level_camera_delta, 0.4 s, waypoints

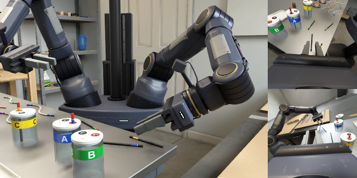R -245 60 690, 93 15 -34, -37 31 -88, 20. L 17 197 533, -85 50 19, 21 0 98, 19. Camera 1067, 0 19 98, 100 0 0

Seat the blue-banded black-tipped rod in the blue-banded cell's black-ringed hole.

R491514515500496493500 L500500500
